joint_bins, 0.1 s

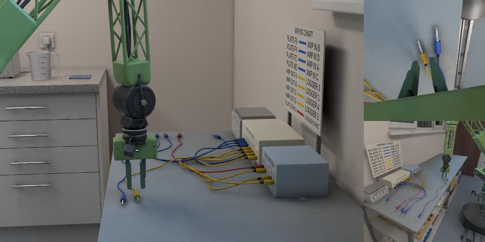R joints 4 39 139 1 3 113, 594 -37 25, 0 0 -100, -88 47 0, 24. Torso joints 658. Base. Camera -197 -1272 538, 59 77 -22, 79 -61 -1

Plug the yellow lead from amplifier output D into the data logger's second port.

128 131 128 128 125 128 60 128 128 128 128
